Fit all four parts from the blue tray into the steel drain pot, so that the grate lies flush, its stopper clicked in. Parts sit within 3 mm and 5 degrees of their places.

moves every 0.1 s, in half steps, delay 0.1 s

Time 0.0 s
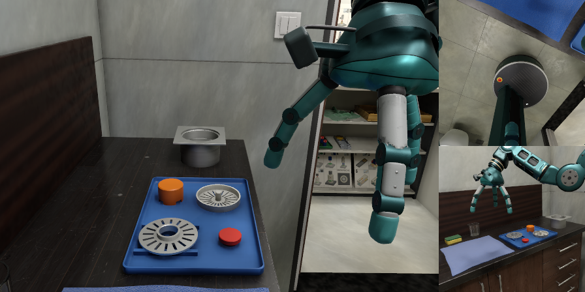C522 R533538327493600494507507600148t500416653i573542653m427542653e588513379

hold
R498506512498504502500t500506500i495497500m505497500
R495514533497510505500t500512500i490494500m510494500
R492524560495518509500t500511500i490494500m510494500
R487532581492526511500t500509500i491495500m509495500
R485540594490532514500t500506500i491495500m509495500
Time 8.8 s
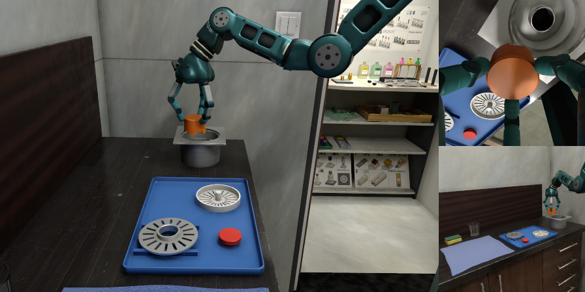C522 R485567472499600499599501515052t500466652i531518652m471517652e561521446

R511522555
R506520538502500500500
R505514517
hold
hold
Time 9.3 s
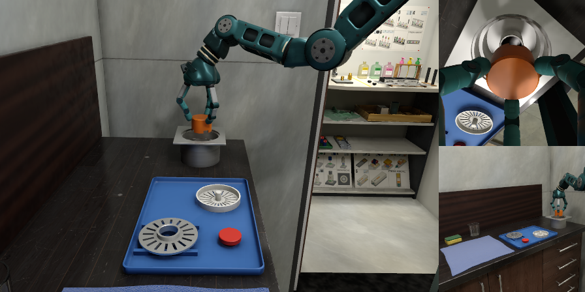C522 R488571485500600500599500512052t500466652i531518652m471517652e561519452

hold
R496512501
R494526501i486490495
R496534501i486490495
R498536500i486490495
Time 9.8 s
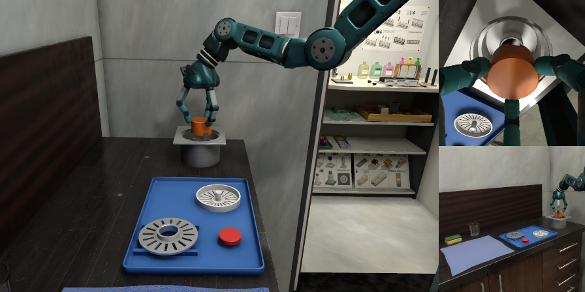C522 R488574486500600500599500512052t500466652i531518652m471517652e561519452

R500536500i486490495
R500532500i486490495
R500526500i486490495
R500522500i486490495
R500518500i486490495
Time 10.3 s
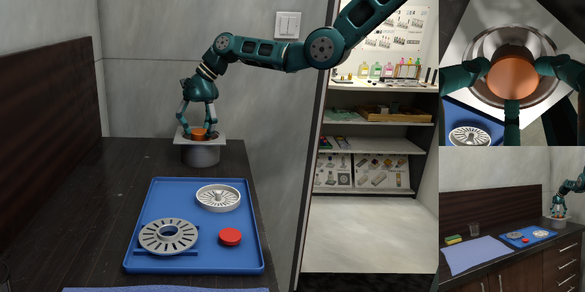C522 R488583486500600500599500512052t500466652i531518652m471517652e561519453

R500514500i486490495
Ri486490495
Ri486490495
Ri486490495
Ri486490495
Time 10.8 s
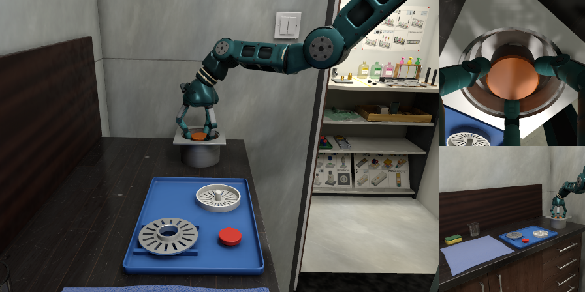C522 R488585486500600500599500512052t500466652i531518652m471517652e560519453

Rt500509498i489492497m510495497
Rt500503499i496497499m503498499
Rt500499500i501500500m499500500
Rt500499500m499501500
R500498500t500498500i501501500m499501500
Rt500498500i502501500m498501500
hold
Rt500499500m498501500
Rt500499500
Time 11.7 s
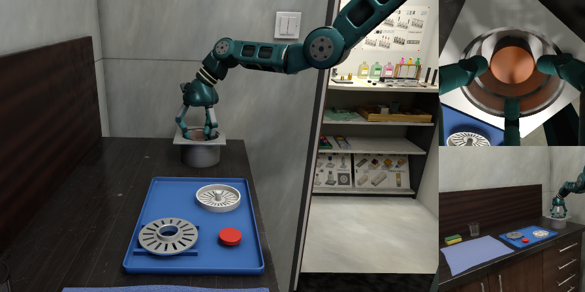C522 R488585486500600500599500512059t500462653i533519653m468518652e560519453

hold
hold
R500476498t500506500i495497500m505497500
R503452491t500512500i490494500m510495500
R516446461501498504500t500512500i489494500m510494500
R531458426502494510500t500511500i489494500m510494500
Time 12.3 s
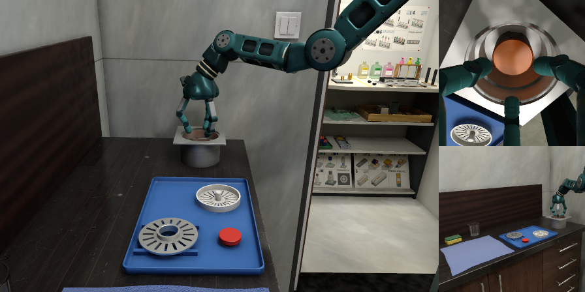C522 R488579484499600500599501512046t500470653i528516653m473516652e561519452

R542476400503490520500t500506500i495497500m504498500
R547490391505486530500t500504500i495497500m504498500
R549504389505484534500t500503499i496498499m503498499
R547510391503482534500t500507497i492495496m508495496
R545514391503482534500t500501500i498499500m501499500
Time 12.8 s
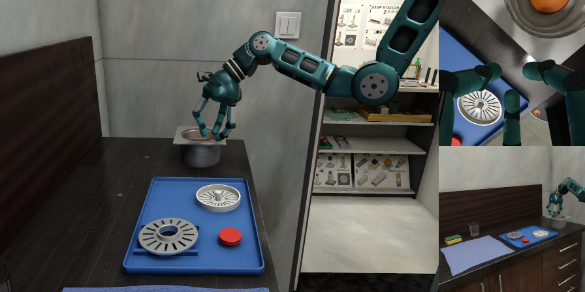C522 R498575459477597503595522524026t500479652i518511652m481511652e583534435

R545516393503482534500t500498501i501501501
R544518396505484534500
R543520402505484532500
R536518419502486526500
R525514443501490518500
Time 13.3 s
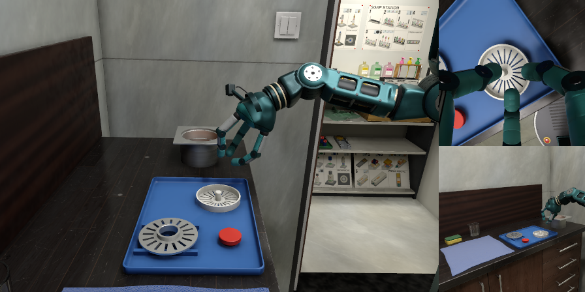C522 R508579432449586502580546539025t500479652i518510652m482510652e613538422

R512508472
hold
hold
hold
R493506497501500492500
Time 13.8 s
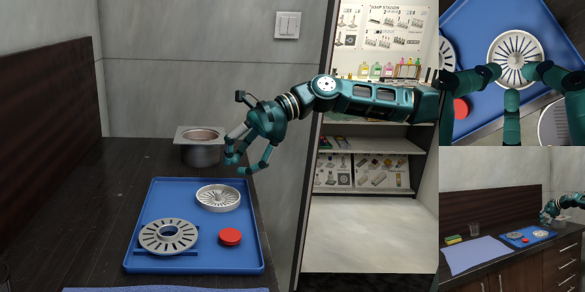C522 R510580426445583501576550541026t500479652i518510652m482511652e620537421

R487512496499500482500
R481516497499500472500
R477520498500500465500
R475520498500500462500
R477522498500500462500
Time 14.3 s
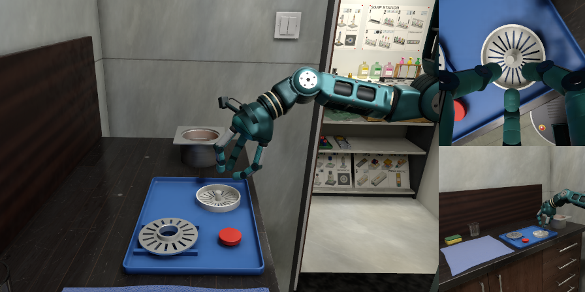C522 R507584426463593501585533541026t500479652i518510652m482511652e610538423

R479522497500500464500
R481522497498500466500
R484520499499500468500
R488522498500500474500
R489530498501500482500
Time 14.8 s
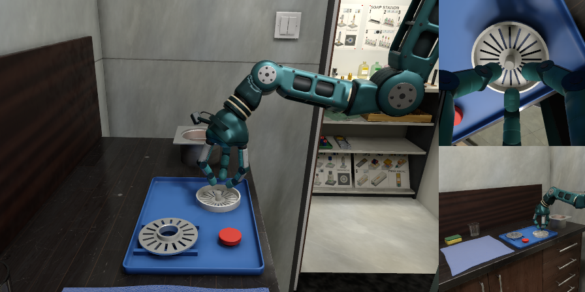C522 R503590425494600500591505541026t500479652i518510652m482511652e589537425

R492536499
R494530499500500498500
R498522500
R500512500
hold
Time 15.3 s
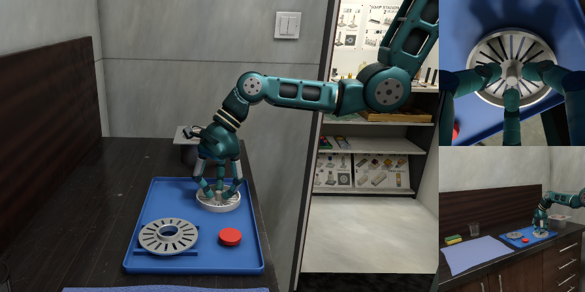C522 R501597425500600500591500541026t500479652i518510652m482511652e583535426

hold
hold
Rt500505500i496498500m504498500
hold
Rt500505500i496497500m504498500
Rt500505500i496497500m504498500
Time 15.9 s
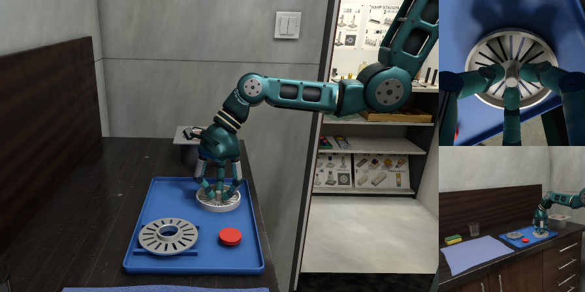C522 R501598425500600500591500541018t500483653i515509653m485509652e583535426

Rt500505500i496497500m504498500
Rt500505500i495497500m504498500
Rt500500499i499500500m502499500
Rt500506497i492496496m507496496
Rt500512493i485492490m514492491
Rt500516492i481489487m519489488
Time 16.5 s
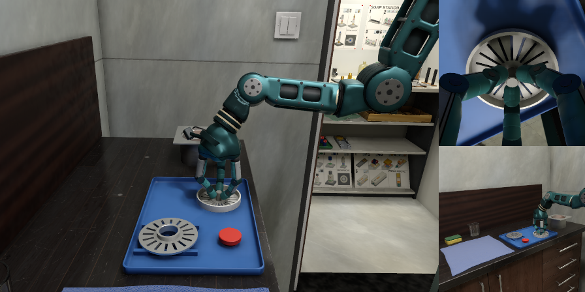C522 R501598425500600500591500541011t500487653i512507653m488507653e583535426

R498488500m518490489
R498468502
R496444513m517490489
R493422532500502500500
R486414553500506500500
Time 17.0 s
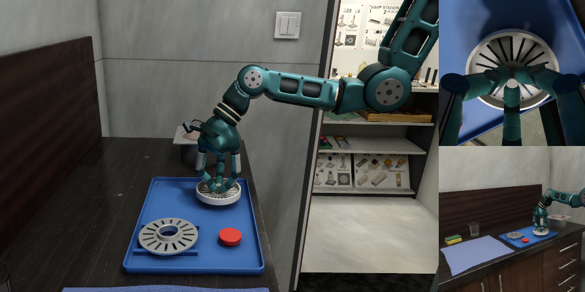C522 R501592426500600500591500541008t500488652i511506652m489506652e583535426

R484422574500512498500
R478438591500516498500
R476456603500520500500
R475472607500522500500
R475486609502522500500
